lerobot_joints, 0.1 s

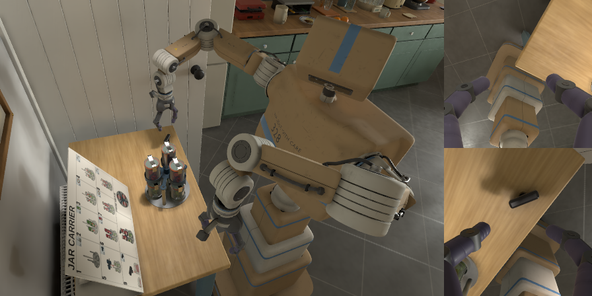R joints 114 62 -130 93 -70 10 -90, 365 -479 120, 0 1 -100, -87 -49 0, 62, tips 0 -39 146, 0 39 147. L joints 130 18 -118 98 -71 35 -73, 397 185 286, 0 0 -100, 50 -86 0, 63, tips 0 40 146, 0 -40 147. Torso joints 533. Base. Camera 588 483 955, -34 -63 -70, -92 38 10
{"right_j1.pos": 113.7, "right_j2.pos": 61.8, "right_j3.pos": -129.9, "right_j4.pos": 93.4, "right_j5.pos": -69.7, "right_j6.pos": 9.7, "right_j7.pos": -89.8, "right_grip.pos": 49, "right_thumb_x.pos": 0.0, "right_thumb_y.pos": -39.4, "right_thumb_z.pos": 145.6, "right_index_x.pos": 0.0, "right_index_y.pos": 39.5, "right_index_z.pos": 146.8, "left_j1.pos": 130.4, "left_j2.pos": 17.8, "left_j3.pos": -117.8, "left_j4.pos": 98.1, "left_j5.pos": -70.6, "left_j6.pos": 34.8, "left_j7.pos": -72.7, "left_grip.pos": 50, "left_thumb_x.pos": 0.0, "left_thumb_y.pos": 39.8, "left_thumb_z.pos": 146.1, "left_index_x.pos": 0.0, "left_index_y.pos": -39.8, "left_index_z.pos": 146.8, "t1.pos": 532.7, "forward.pos": 0.0, "left.pos": 0.0, "turn_left.pos": 0.0}

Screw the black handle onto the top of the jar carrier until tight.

{"right_j1.pos": 110.2, "right_j2.pos": 63.0, "right_j3.pos": -129.2, "right_j4.pos": 92.0, "right_j5.pos": -67.4, "right_j6.pos": 8.0, "right_j7.pos": -100.8, "right_grip.pos": 49, "right_thumb_x.pos": 0.0, "right_thumb_y.pos": -39.5, "right_thumb_z.pos": 145.6, "right_index_x.pos": 0.0, "right_index_y.pos": 39.4, "right_index_z.pos": 146.9, "left_j1.pos": 130.5, "left_j2.pos": 17.8, "left_j3.pos": -117.8, "left_j4.pos": 98.1, "left_j5.pos": -70.7, "left_j6.pos": 34.9, "left_j7.pos": -72.7, "left_grip.pos": 50, "left_thumb_x.pos": 0.0, "left_thumb_y.pos": 39.3, "left_thumb_z.pos": 146.0, "left_index_x.pos": 0.0, "left_index_y.pos": -39.7, "left_index_z.pos": 146.9, "t1.pos": 532.2, "forward.pos": 0.0, "left.pos": 0.0, "turn_left.pos": 0.0}
